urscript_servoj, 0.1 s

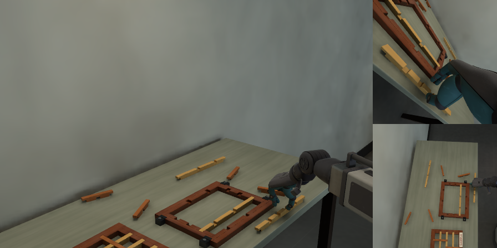R joints 23 90 31 3 -49 -31, 636 -245 43, 3 -29 -96, 100 1 3, 30, tips 15 25 122, 24 70 124, 6 70 123, -9 32 78, -18 32 70. Torso joints 554. Base. Camera 37 827 687, 66 -69 -30, -72 -69 0
servoj([0.4067, 1.5745, 0.031, 0.0544, -0.8470, -0.5362])
rq_move(173)
set_thumb([0.015, 0.025, 0.122])
set_index([0.024, 0.070, 0.124])
set_middle([0.006, 0.070, 0.123])
set_ring([-0.009, 0.032, 0.078])
set_little([-0.018, 0.032, 0.070])
set_torso([0.554])
set_base([0.000, 0.000, 0.0000])

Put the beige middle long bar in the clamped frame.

servoj([0.4060, 1.5622, 0.032, 0.0546, -0.8345, -0.5362])
set_thumb([0.016, 0.025, 0.122])
set_ring([-0.009, 0.031, 0.077])
set_little([-0.018, 0.032, 0.071])
